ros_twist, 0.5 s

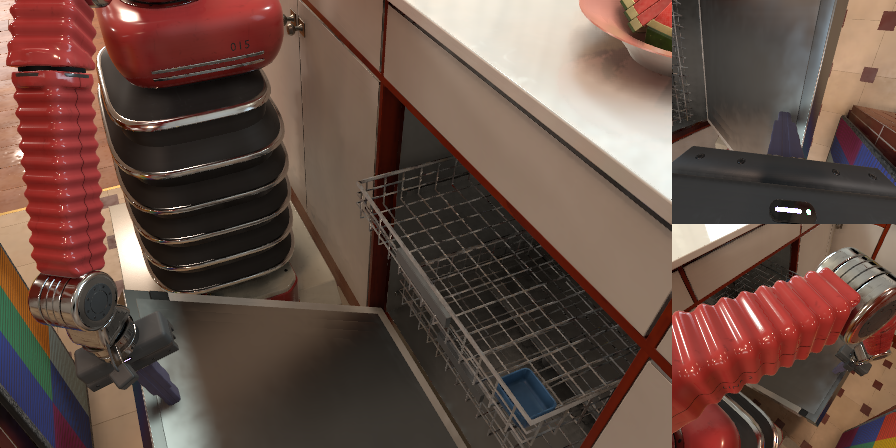R 616 -181 435, 0 24 -97, 0 -97 -24, 0. Camera 1161 -127 1242, -68 29 -68, 39 92 0

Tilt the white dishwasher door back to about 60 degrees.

twist: {linear: {x: 0.001, y: 0.081, z: 0.039}, angular: {x: 0.16, y: 0.00, z: 0.00}}
gripper: {position: 0.000}
